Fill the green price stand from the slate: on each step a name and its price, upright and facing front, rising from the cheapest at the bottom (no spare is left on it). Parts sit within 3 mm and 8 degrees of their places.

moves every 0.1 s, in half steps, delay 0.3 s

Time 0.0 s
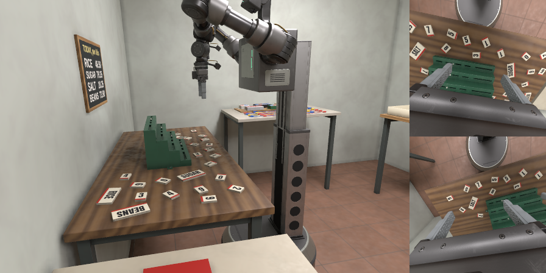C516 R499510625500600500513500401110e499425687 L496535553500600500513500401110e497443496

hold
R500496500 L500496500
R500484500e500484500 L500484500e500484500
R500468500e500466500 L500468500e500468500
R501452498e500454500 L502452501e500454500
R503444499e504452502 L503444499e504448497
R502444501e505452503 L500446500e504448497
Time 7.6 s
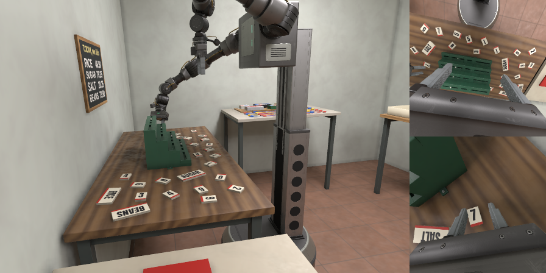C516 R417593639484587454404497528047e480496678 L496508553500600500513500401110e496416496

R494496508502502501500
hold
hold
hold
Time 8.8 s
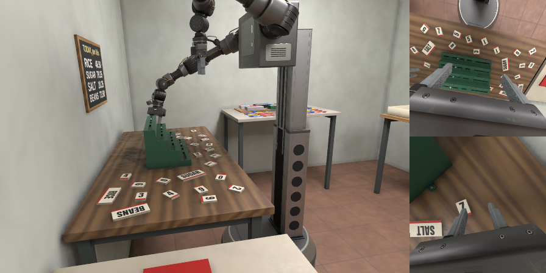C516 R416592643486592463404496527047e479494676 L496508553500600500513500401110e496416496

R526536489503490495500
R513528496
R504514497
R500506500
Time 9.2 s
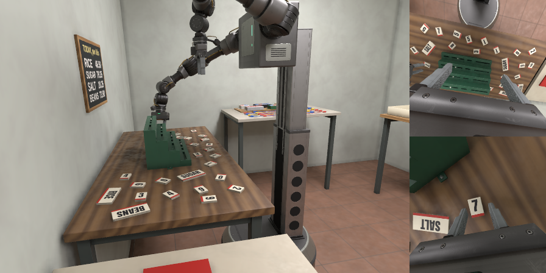C516 R424600639495594466401500515047e479498671 L496508553500600500513500401110e496416496

hold
hold
hold
R500512500
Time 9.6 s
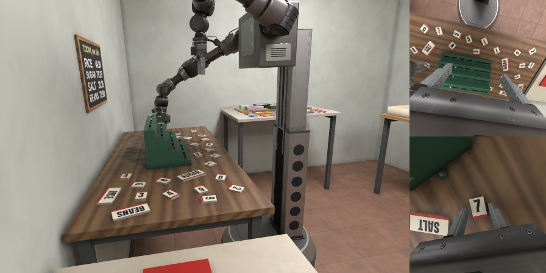C516 R425602639495594466401501515047e479499669 L496508553500600500513500401110e496416496

R500526500502498501500
R501530498
R499522497500500500480 L500500500500500500460
R498512499 L498506504502496501460
R500504500 L494512508503490499460
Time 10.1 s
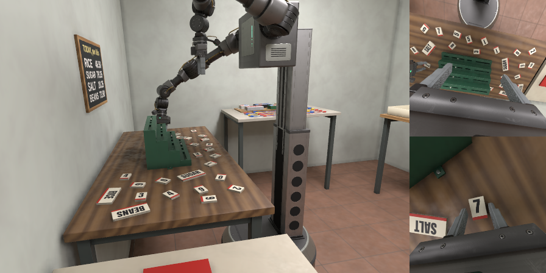C516 R425606639496594466401500514047e479502664 L496508553500600500513500401110e496416496

R502494501 L491520513507476499460
R500488500 L486524518512460499460
R500476500 L483530520516442499460
R501464498 L481534524520430497466
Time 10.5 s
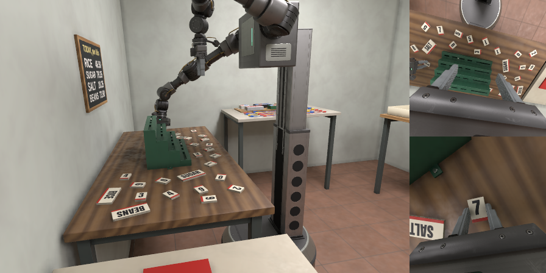C516 R425607639495594466401500514035e480503662 L495510555500600502521502402071e495419496

R506452497499500502490 L480538526523424491500
R515446490 L478540529526418489500
R525444482493500505500 L477542531526414484500
R534446470486498506500e528486585 L479542532525416482500e492566471
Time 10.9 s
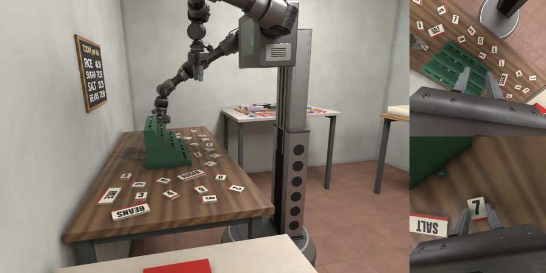C516 R425601638495594466401500514035e479498671 L491517560499599515563512423030e492429491

R545448462478498511500e541498589 L479542532527418478500e501568471
R553450455472500515500 L478540534527418474500
R564448447466500518500 L478542534527418469500
R574448437461498523500 L480544535528420467500
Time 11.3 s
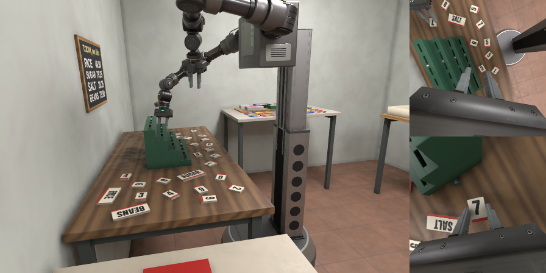C516 R431590633490591459401496514035e484494689 L486526566498595532596511475030e491443485

R580446429457498527500 L479546536527422465500
R586448426451500529500 L479548536528424460500
R588452426450502530500 L477550540528428458500
R586456430453502530500 L476554542527432458500
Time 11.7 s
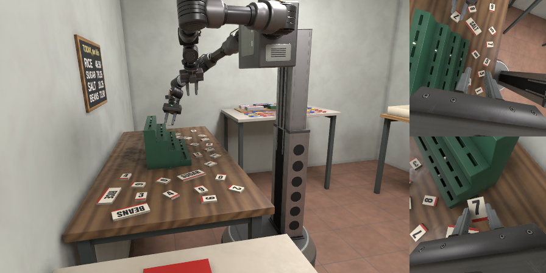C516 R445579621477575438403484516035e498497706 L482535574496587548594487532030e492460480

R576462436458502528500 L477556544525442461500
R570468444465502524500 L480558546520452465500
R558476454472502519500 L485552542514470478500e507560526
R548482464479500514500 L488544536508486489500e500538530
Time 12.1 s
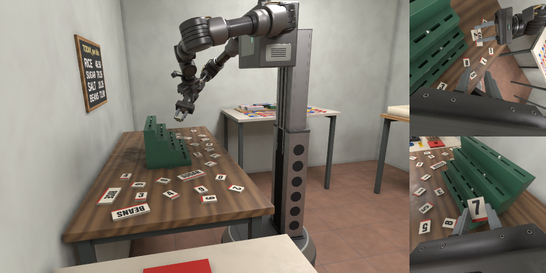C516 R462569607464546419407471525035e513507712 L477546582495579562561454564030e495479480

R535490476486500509500 L492530528
R522494484 L498518517500498500500
L501508507
R504500497
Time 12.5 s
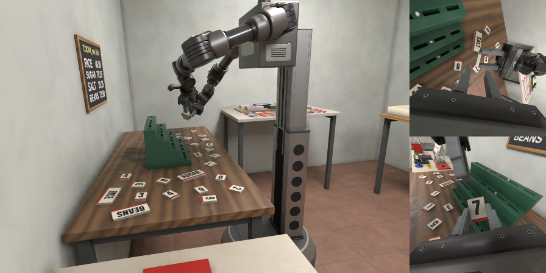C516 R472565599459529413411466530035e520514711 L474556590495575566545443568030e495489485

hold
hold
hold
R500500500 L498506508
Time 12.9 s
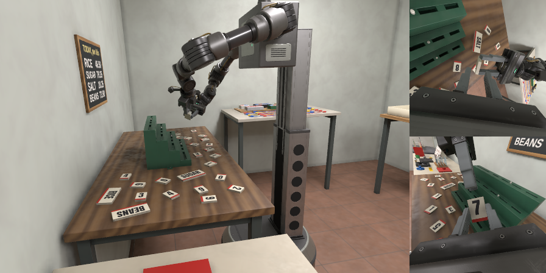C516 R474565598459528413411466531035e520515711 L474557591494575566545443569030e495489486

L497514514502502501500
L498524521
L498526526
L497522523
L499516515500498500469
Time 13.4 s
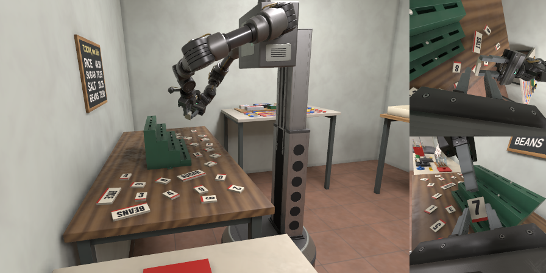C516 R474565598459528413411466530035e520515711 L474559592494575566546443568030e495491489

L499508506
L501502503500500500500
L500500500
hold
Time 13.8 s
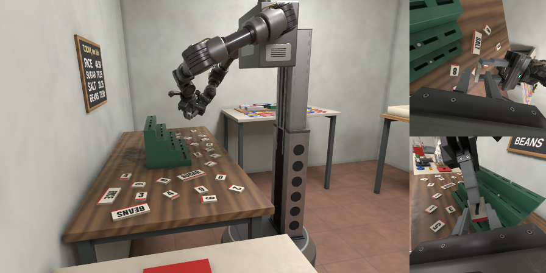C516 R473565598459528413411466530035e520515711 L473563597494574567545443568030e495494493

hold
R500500500500500500511
hold
hold
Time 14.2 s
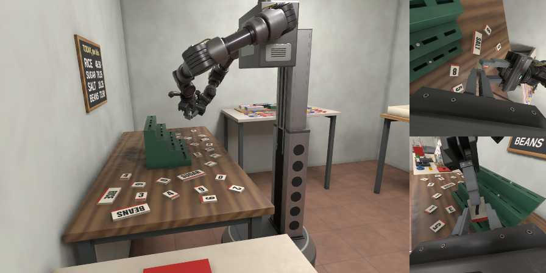C516 R473565598459528413411466531035e520515711 L473563597494574567546443568007e495494493

hold
R502498501
R505496507
R510494516 L501500498
R516490531 L496502491
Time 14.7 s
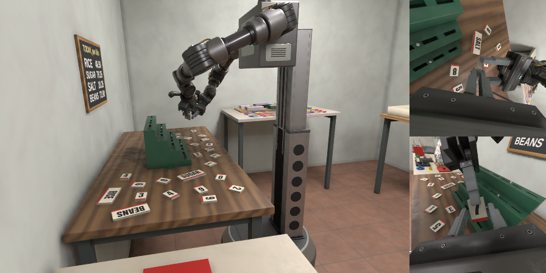C516 R473565598459528413411466531046e520515711 L473563597494574567546443568007e495494493

R521486542 L491502479499500502500
R522486548 L480502460492506507500
R521486542 L469500443481512515500
R514490530 L456496429464522526500
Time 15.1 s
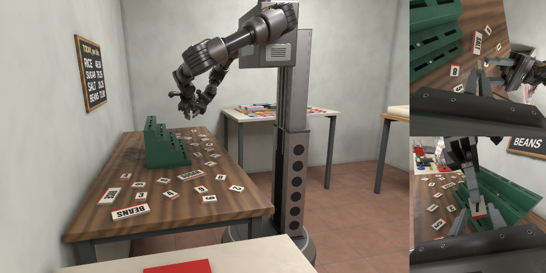C516 R476564603459529413411466531046e523511716 L473563596494574567546443568007e495494492

R509494518 L449492424450532535500
L449490421438544537500
L447488420431550534500
R500498500 L449488426427552527500
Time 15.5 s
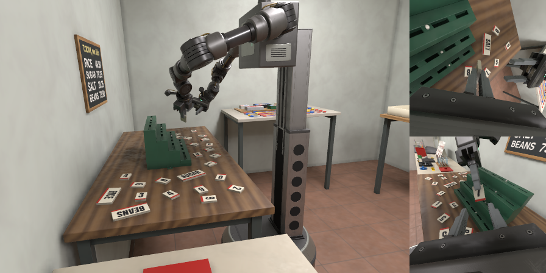C516 R479561610459528413411466530046e526507721 L466563583490584554560462570007e491482491

L449490428428552521500
L454494437434546515500
R500500500 L458500446442540508500
L464512456455530504500
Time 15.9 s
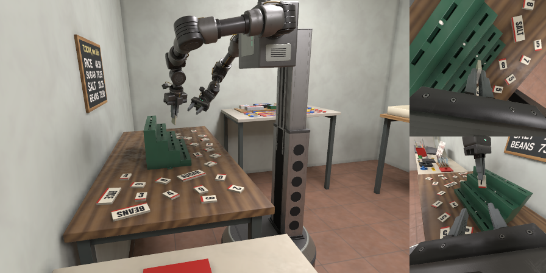C516 R480561611459528413411466531046e527506721 L455561568481597515586509551007e485465508

L469520468470518500500
L481522481487508500500
L489518490496504500500
L497510496
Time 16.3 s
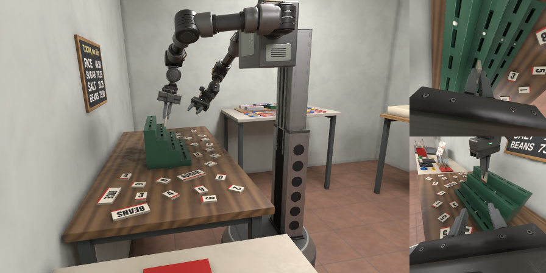C516 R480561611459528413411466531046e527506721 L447562557476596484594527521007e484462523

L500504500
hold
hold
hold
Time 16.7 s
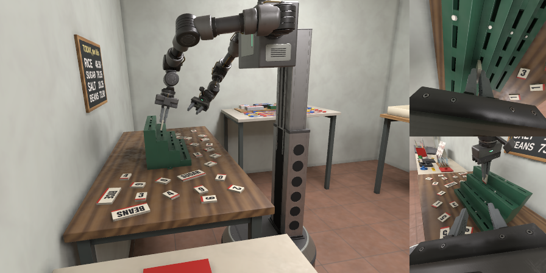C516 R480561611459528413411466530046e527506721 L445565555476595481595527517007e484464524

hold
L500504500
L499508502502500501500
L502510505
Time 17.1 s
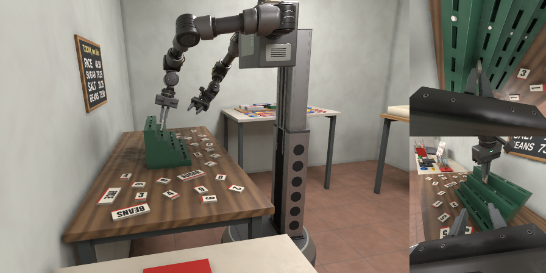C516 R480561611459528413411466531046e527506721 L445565556476595481595527517007e484464524

L503508506
L503506508501500498500
L501504507500500496500
L498504504503500490500
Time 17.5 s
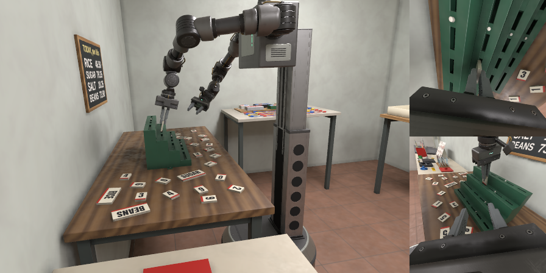C516 R480561611459528413411466531046e527506721 L445567557476595482595527517007e484465525

L496504500507500486500
L494506499511502483500
L496506500511502483500
L496506498512500486500
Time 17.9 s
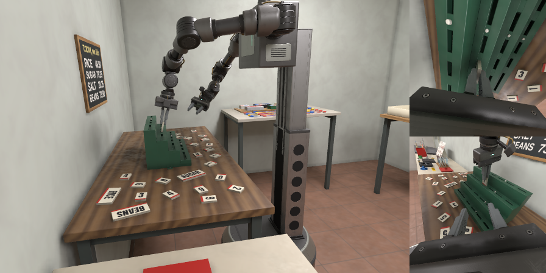C516 R480561611459528413411466530046e527506721 L444568557482597484596521518007e485466526

L496504498514500487500
L496504498514500487500
L496504498513502489500
L497506496511502492500
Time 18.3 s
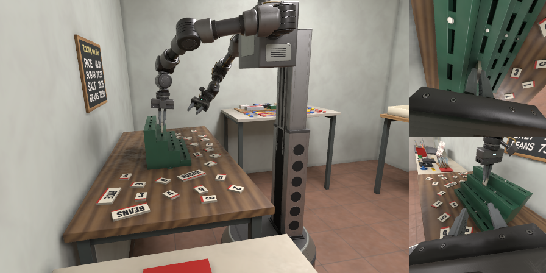C516 R480561611459528413411466530046e527506721 L443569556493599492598509519007e485468524

L497504496510500494510
L499502497504500497508
hold
L500500500500500500500
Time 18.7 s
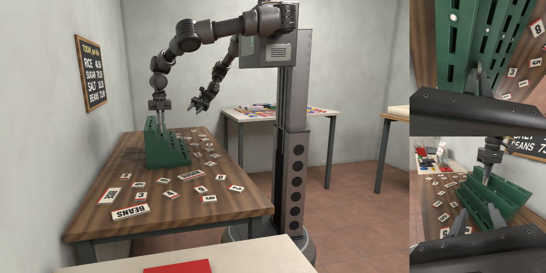C516 R480561611459528413411466530046e527506721 L443570556499600500598500518008e485469522

hold
hold
hold
hold
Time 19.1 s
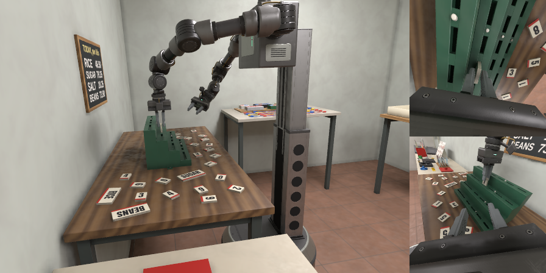C516 R480561611459528413411466531046e527506721 L443570556500600501598500518015e485470521

hold
hold
hold
hold
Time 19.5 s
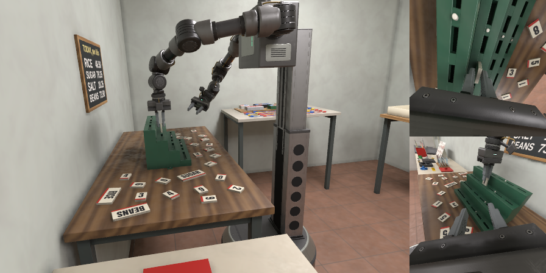C516 R480561611459528413411466531046e527506721 L443570555500600501598500518015e485470521

hold
R496502507 L502492501
R489506517502502496500 L502482501
R478514534506506488500 L502464501
R470522550513510480500 L502448496
R459532566521514468500 L506436480
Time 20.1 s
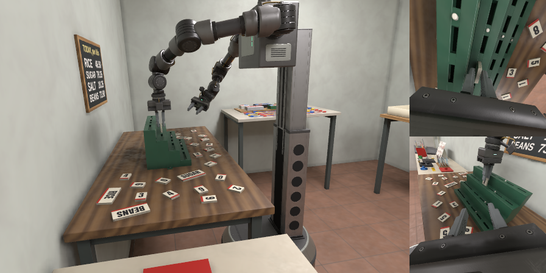C516 R479561612459529413411466531046e527506722 L443569556500600501598500518015e485468521

R452542579528520460500 L508432459500500500532
R444550590532528456500e474454511 L509440444
R443554596533532454500e469460504 L509454439
R444558599535536455500 L509468444
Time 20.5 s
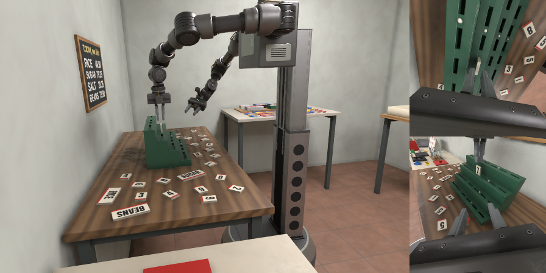C516 R472567623459545421409478535046e525498725 L444558553500600501598500518015e484459513

R444562599536538458500 L508476455
R445566596534538461500 L506484471
R451568589530536468500 L502490483
R461570574525528477500
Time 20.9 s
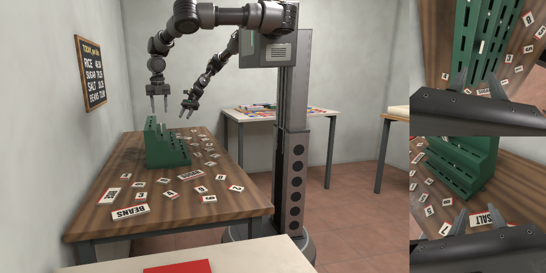C516 R461578643462573444415496553046e518493724 L445549542500600501598500518047e486452502

R471568555520520483500 L502500496
R480560535512512490500
R488548519
R495534509
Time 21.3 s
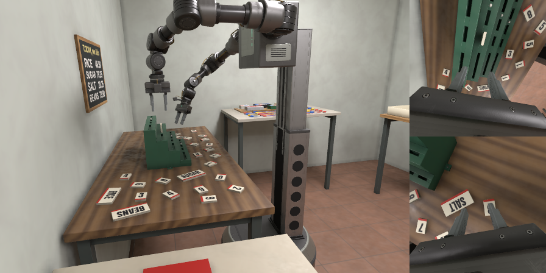C516 R451592660469589468429501570046e510496718 L446547538500600501598500518047e486451499

R498522504
hold
hold
L500500500
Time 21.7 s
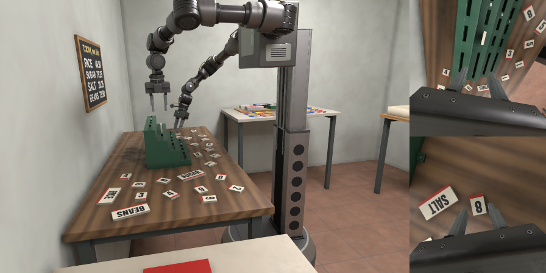C516 R449601664470591472432500573046e509500714 L446547538500600501598500518047e486451499

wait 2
R503514499500502500500
R503526499
R503528499
R499520497500500500481
